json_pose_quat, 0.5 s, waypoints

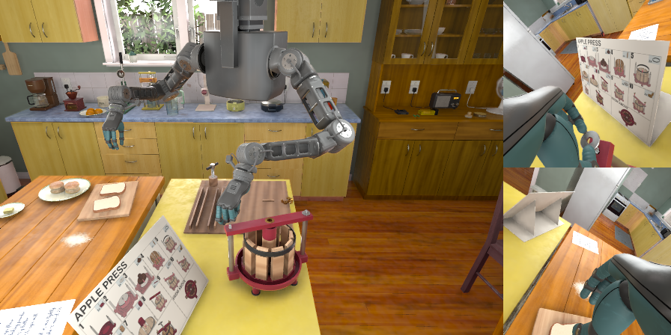R 391 -398 1202, 1 1 -100, 94 34 1, 36, tips 15 22 124, 24 72 126, 6 72 125, -10 40 66. L 539 254 1118, -1 0 -100, -100 6 1, 11, tips 17 -28 107, 18 -64 108, 6 -44 67, -10 -42 59. Base. Camera 1208 697 1692, -79 -43 -44, -48 88 0
{"right": {"position": [0.391, -0.398, 1.202], "rotation": [0.001, 0.575, 0.818, 0.007], "gripper": 0.036, "thumb": [0.015, 0.022, 0.124], "index": [0.024, 0.072, 0.126], "middle": [0.006, 0.072, 0.125], "ring": [-0.010, 0.040, 0.066]}, "left": {"position": [0.539, 0.254, 1.118], "rotation": [0.001, 0.686, -0.727, -0.004], "gripper": 0.011, "thumb": [0.017, -0.028, 0.107], "index": [0.018, -0.064, 0.108], "middle": [0.006, -0.044, 0.067], "ring": [-0.010, -0.042, 0.059]}, "base": [0.000, 0.000, 0.000]}

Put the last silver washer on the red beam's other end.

{"right": {"index": [0.023, 0.073, 0.126]}, "left": {"position": [0.539, 0.256, 1.116], "rotation": [0.016, 0.689, -0.725, 0.015], "gripper": 0.008, "thumb": [0.017, -0.030, 0.106], "index": [0.018, -0.061, 0.106]}}
